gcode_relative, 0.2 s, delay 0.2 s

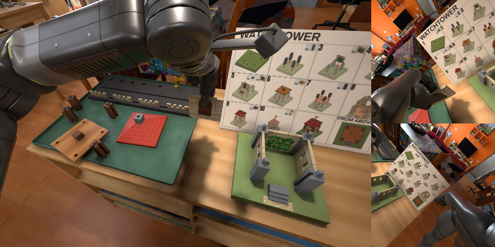R 429 -431 307, 0 0 -100, 98 22 0, 96, tips 15 -12 123, 21 106 124, 4 106 125, -13 107 122, -28 104 102. L 548 30 178, 3 -1 -100, -99 12 -3, 1, tips 15 -38 124, 24 -53 126, 7 -54 125, -10 -42 56, -22 -42 51. Base. Camera 251 15 419, 65 16 -74, 17 -98 -6

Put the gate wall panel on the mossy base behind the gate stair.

T2 G91 G1 X-24.3 Y-38.6 Z6.5 A-0.4 B-0.2 C0.1 S0.0
